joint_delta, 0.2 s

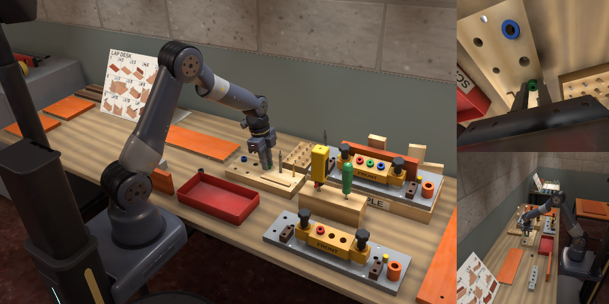R joints 15 44 84 -12 51 82, 522 -165 50, 0 -17 -99, 100 1 0, 20. Torso joints 440. Base. Camera -489 -814 899, 65 53 -55, 58 -81 -9

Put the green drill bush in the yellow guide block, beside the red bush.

R500486496504518494492 B500500500
